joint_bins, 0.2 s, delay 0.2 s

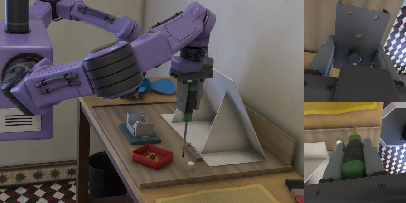R joints 132 58 67 109 -26 -117 -14, 453 -247 1074, 0 1 -100, -98 -20 0, 30. L joints 132 70 49 124 -49 -98 -8, 415 282 941, 0 0 -100, -100 -7 0, 63. Torso joints 710. Base. Camera 29 -1315 1486, 28 90 -34, 96 -27 7

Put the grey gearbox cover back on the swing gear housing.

128 128 128 129 128 128 129 0 119 99 137 116 140 137 135 145 129 128 128 128
